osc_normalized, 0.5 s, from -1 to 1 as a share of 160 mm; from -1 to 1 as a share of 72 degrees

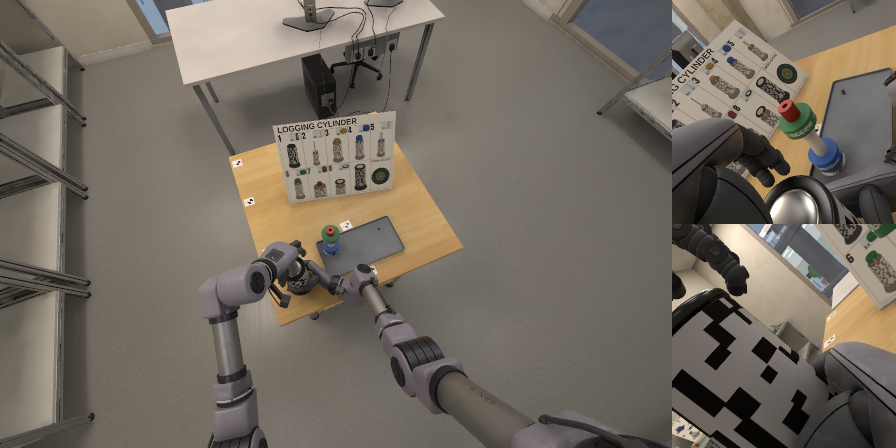R 428 101 969, -10 99 -5, 99 10 1, 42, tips 14 16 122, 23 75 124, 5 70 125, -13 75 121, -36 85 107. L 431 73 1078, 0 -1 -100, -80 60 0, 85, tips 15 4 125, 25 -96 125, 5 -95 125, -12 -42 59, -28 -39 53. Base. Head -11 66. Camera 219 -12 1802, 40 -8 -91, -20 -98 0

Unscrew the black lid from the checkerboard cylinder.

[0.000, 0.000, 0.000, 0.000, 0.000, 0.000, 0.43, 0.001, 0.000, 0.006, 0.002, 0.008, 0.001, 0.000, 0.000, 0.000, 0.000, 0.000, 0.000, 0.000, 0.000, 0.000, -0.001, 0.000, -0.003, 0.004, 0.005, -0.405, -0.75, 0.000, -0.007, 0.004, -0.003, 0.006, 0.001, 0.000, 0.000, 0.000, 0.001, 0.008, 0.018, 0.003, 0.009, 0.028, 0.000, 0.000, 0.000, 0.000, 0.000]
